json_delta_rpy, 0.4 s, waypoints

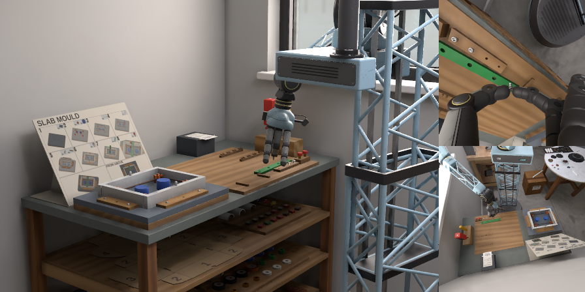R 516 -106 942, 11 12 -99, -73 69 0, 3, tips 0 -16 158, 30 118 163, 0 11 160, -30 115 165. Base. Camera -1215 1608 1543, 74 -63 -23, -64 -76 -1

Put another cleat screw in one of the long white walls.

{"arm": {"position": {"x": -36.6, "y": 165.3, "z": 2.6}, "rotation": {"roll": 1.7, "pitch": 1.3, "yaw": -7.3}, "grip": 0.00, "thumb": {"thumb_x": 0.0, "thumb_y": 1.5, "thumb_z": -1.0}, "index": {"index_x": 0.0, "index_y": 1.5, "index_z": -0.6}, "middle": {"middle_x": 0.0, "middle_y": -2.4, "middle_z": -1.4}, "ring": {"ring_x": 0.0, "ring_y": 4.4, "ring_z": -3.8}}}
